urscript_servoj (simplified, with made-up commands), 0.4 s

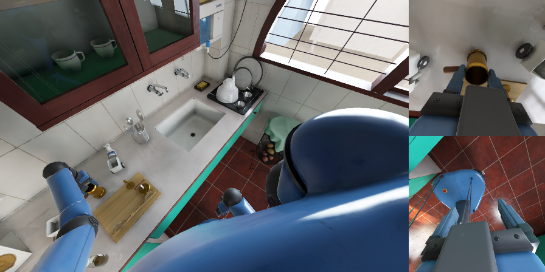R joints -3 -42 124 0 -82 3, 174 -212 852, 0 0 -100, 0 -100 0, 94. L joints 18 34 56 0 -90 5, 605 383 911, 0 0 -100, 38 -93 0, 53. Torso joints 786. Base. Camera 94 -37 1703, 53 -29 -80, -48 -88 0
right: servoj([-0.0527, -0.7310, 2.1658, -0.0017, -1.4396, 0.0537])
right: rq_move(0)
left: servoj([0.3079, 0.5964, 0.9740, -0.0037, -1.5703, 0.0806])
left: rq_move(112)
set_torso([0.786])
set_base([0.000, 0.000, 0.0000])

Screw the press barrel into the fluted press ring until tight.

right: servoj([-0.0604, -0.7286, 2.1662, -0.0024, -1.4436, 0.0615])
left: servoj([0.3124, 0.6001, 0.9507, 0.0028, -1.5557, -0.8922])
left: rq_move(141)
set_base([0.000, 0.000, 0.0003])
